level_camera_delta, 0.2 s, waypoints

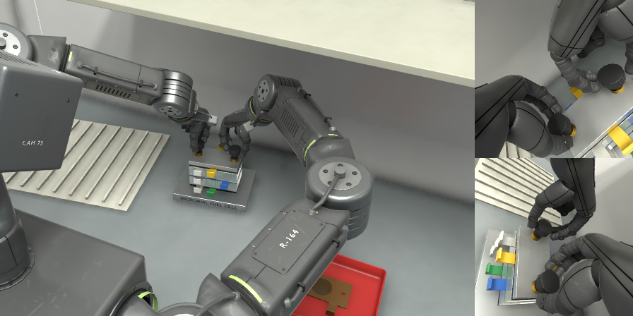R 22 649 854, 1 100 -1, -71 2 71, 29, tips 12 19 105, 21 61 106, 5 60 106, -8 34 51, -18 34 46. L -61 651 873, 0 100 -1, -29 -1 -96, 29, tips 13 -19 105, 20 -60 106, 6 -60 106, -8 -33 53, -18 -33 47. Base. Camera 1575, 2 62 78, 100 -4 0

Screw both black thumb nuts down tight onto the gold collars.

R498502500501445502499t501500500i499499499m500500500r500500502l501499503 L500500500501445501499t500499500i501500500m500500500r500500501l500500500 B500500500
